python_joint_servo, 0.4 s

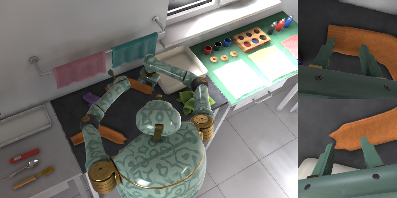R joints 80 40 -67 85 113 -118 -41, 575 -252 54, 1 1 -100, 85 53 1, 47. L joints 84 -5 -79 61 63 -90 93, 660 -64 54, 57 -2 -82, -2 -100 0, 46. Torso joints 243. Base. Camera -289 329 1451, 46 -32 -83, -49 -87 6
right.servo_j([1.404, 0.695, -1.173, 1.485, 1.972, -2.065, -0.723])
right.gripper.move(0.047)
left.servo_j([1.459, -0.086, -1.380, 1.063, 1.101, -1.578, 1.622])
left.gripper.move(0.046)
torso.move(0.243)
base.move(0.000, 0.000, 0.000)

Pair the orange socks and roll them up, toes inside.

right.servo_j([1.391, 0.684, -1.172, 1.461, 1.955, -2.058, -0.755])
left.servo_j([1.455, -0.120, -1.385, 0.978, 1.074, -1.512, 1.572])
